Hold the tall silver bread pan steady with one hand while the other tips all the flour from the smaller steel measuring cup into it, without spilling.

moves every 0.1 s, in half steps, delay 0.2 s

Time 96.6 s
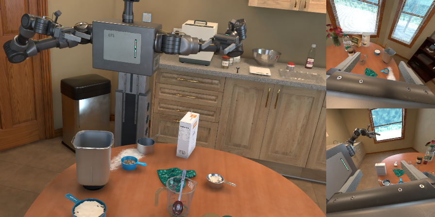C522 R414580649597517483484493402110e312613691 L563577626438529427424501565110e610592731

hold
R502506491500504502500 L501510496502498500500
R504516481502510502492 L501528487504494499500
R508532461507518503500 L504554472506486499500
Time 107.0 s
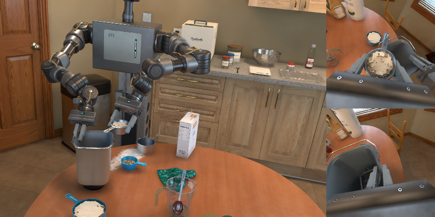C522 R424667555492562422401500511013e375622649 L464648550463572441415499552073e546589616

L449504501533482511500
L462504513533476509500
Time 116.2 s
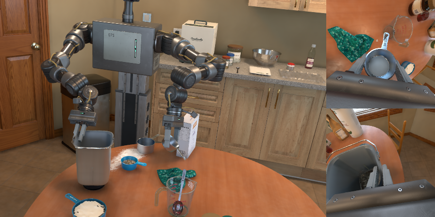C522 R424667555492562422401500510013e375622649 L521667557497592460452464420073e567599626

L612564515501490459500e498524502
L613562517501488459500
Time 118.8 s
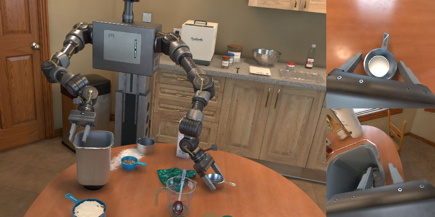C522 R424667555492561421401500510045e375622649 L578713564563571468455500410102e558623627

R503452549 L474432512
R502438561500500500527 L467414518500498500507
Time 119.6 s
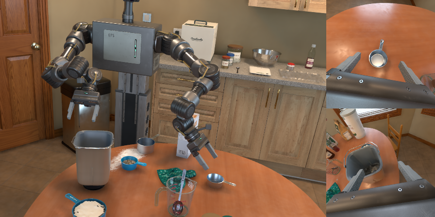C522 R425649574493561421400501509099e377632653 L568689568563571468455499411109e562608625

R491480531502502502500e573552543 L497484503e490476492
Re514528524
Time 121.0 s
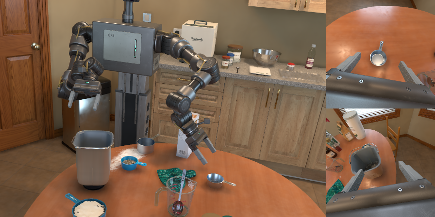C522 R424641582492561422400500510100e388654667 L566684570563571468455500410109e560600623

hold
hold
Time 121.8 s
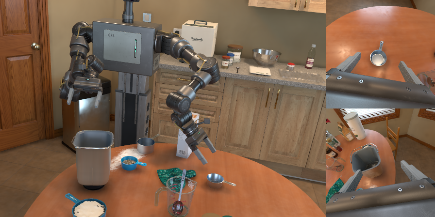C522 R423639584492561421400500510110e389655668 L566684570563571468455500410109e560600623

hold
hold
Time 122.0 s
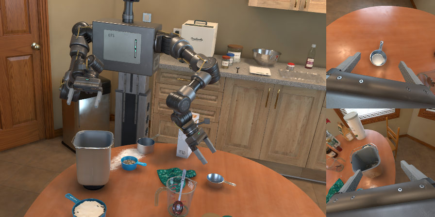C522 R423639584492561421400500510110e389655668 L566684570563571468455500411109e560600623

hold
hold
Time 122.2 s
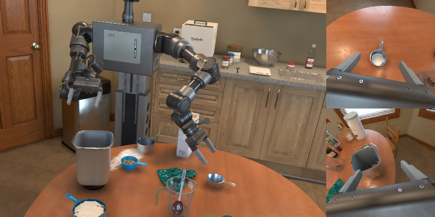C522 R423639584492561421400500510110e389655668 L566684570563571468455500410109e560600623

hold
hold
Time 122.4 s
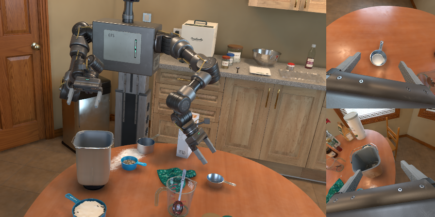C522 R423639584492561421400500510110e389655668 L566684570563571468455500410109e560600623

hold
hold
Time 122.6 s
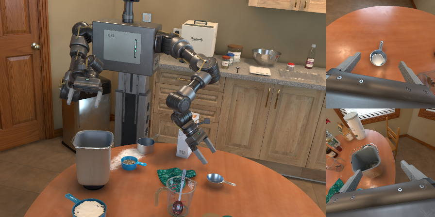C522 R423639584492561421400500510110e389655668 L566684570563571468455500410109e560600623

hold
hold
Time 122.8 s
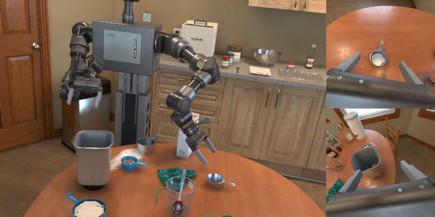C522 R423639584492561421400500510110e389655668 L566684570563571468455500410109e560600623

hold
hold
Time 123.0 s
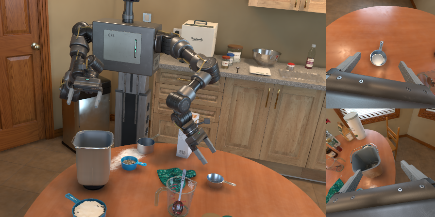C522 R423639584492561421400500510110e389655668 L566684570563571468455500410109e560600623

done
